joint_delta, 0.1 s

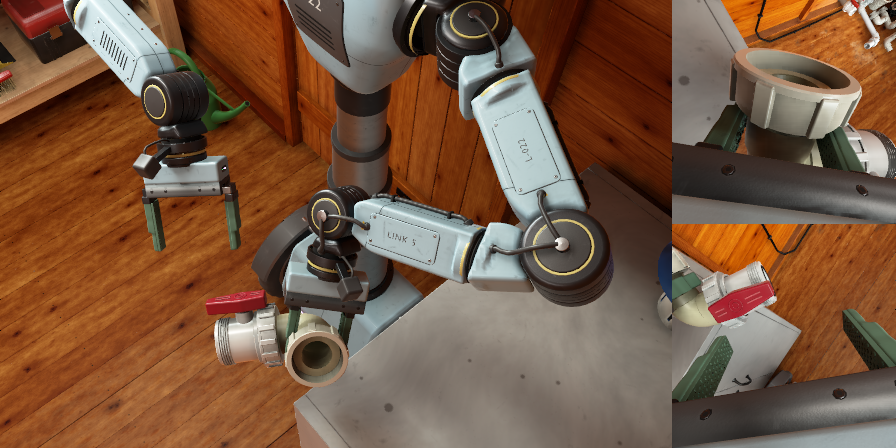R joints 91 13 -100 105 -119 50 -119, 433 121 195, 34 52 -78, 71 -69 -15, 106. L joints 78 68 -105 136 28 -89 128, 392 341 127, 54 36 -76, 72 -67 20, 59. Torso joints 408. Camera 614 664 1027, -35 -43 -83, -77 64 -1

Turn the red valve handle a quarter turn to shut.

R473500487494447458482500 L500435501487479459482490
